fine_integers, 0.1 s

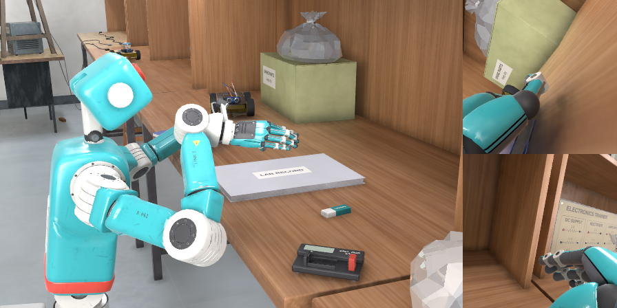R 379 -221 182, 79 23 -57, 52 -75 41, 63, tips 10 -8 81, 14 69 82, 3 70 83, -8 70 80, -19 69 68. L 475 462 -10, 39 31 -87, -69 -53 -50, 9, tips 39 -56 51, 14 -74 80, 3 -76 82, -9 -78 77, -21 -73 65. Camera 10 -1139 456, 28 92 -29, 95 -30 -3
37926,-22068,18226,24757,10538,13879,6340,989,-768,8131,1392,6945,8210,264,6986,8271,-825,7010,8027,-1855,6867,6759,47545,46221,-1046,-23824,11714,-3100,909,3920,-5598,5066,1449,-7423,8015,258,-7572,8171,-914,-7831,7730,-2058,-7275,6476

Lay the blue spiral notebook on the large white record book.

37928,-22070,18221,24766,10536,13880,6340,982,-760,8133,1394,6941,8211,259,6984,8273,-830,7005,8029,-1857,6864,6762,45505,44013,-875,-24138,11735,-2945,927,3880,-5617,5108,1444,-7497,7959,263,-7579,8169,-810,-7224,7984,-2007,-7219,6509
